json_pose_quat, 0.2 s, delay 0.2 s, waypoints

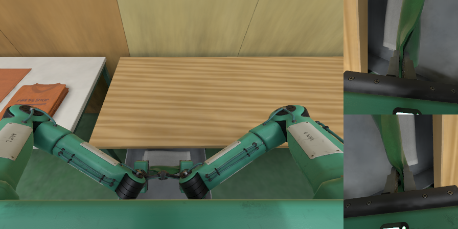R 348 -47 799, 50 10 -86, 87 -1 50, 12. L 348 108 798, 50 -9 -86, -87 0 -50, 7. Base. Head 0 52. Camera 130 0 1487, 61 0 -79, 0 -100 0
{"right": {"position": [0.348, -0.047, 0.799], "rotation": [0.148, 0.676, 0.688, 0.217], "gripper": 0.012}, "left": {"position": [0.348, 0.108, 0.798], "rotation": [0.151, -0.672, 0.693, -0.214], "gripper": 0.007}, "base": [0.000, 0.000, 0.000], "head": [-0.001, 0.907]}

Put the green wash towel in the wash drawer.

{"right": {"position": [0.348, -0.048, 0.750], "rotation": [0.146, 0.672, 0.692, 0.219], "gripper": 0.007}, "left": {"position": [0.348, 0.109, 0.748], "rotation": [0.149, -0.675, 0.689, -0.216], "gripper": 0.006}, "base": [-0.001, 0.000, 0.000], "head": [-0.003, 0.907]}
